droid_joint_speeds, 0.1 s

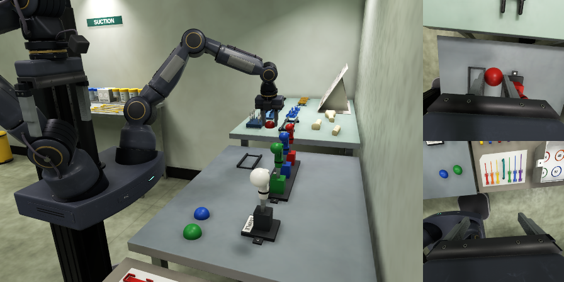R joints -32 -19 -22 101 -27 100 7, 271 -329 1159, 0 0 -100, 0 -100 0, 110. L joints 19 33 -6 72 -28 64 -104, 509 490 959, 0 20 -98, 100 0 0, 41. Torso joints 499. Base. Camera 769 -735 1294, -38 87 -31, 92 39 -4

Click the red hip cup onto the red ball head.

[0.00, 0.00, 0.00, 0.00, 0.00, 0.00, 0.00, 0.00, -0.69, -0.01, -0.13, -0.17, -0.47, 0.43, 0.55, 0.72, 0.000, 0.000, 0.000, 0.00]
